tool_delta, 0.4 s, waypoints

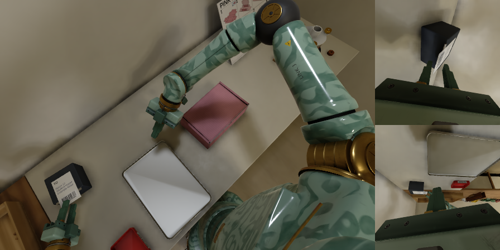R -134 638 234, -44 74 -51, 84 13 -53, 0. L -450 743 -1, -20 40 89, -25 -90 35, 27. Base. Camera 827, -3 92 39, 100 3 0

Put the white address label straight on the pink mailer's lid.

R501501500500500500501 L502512505500499500497 B500501500
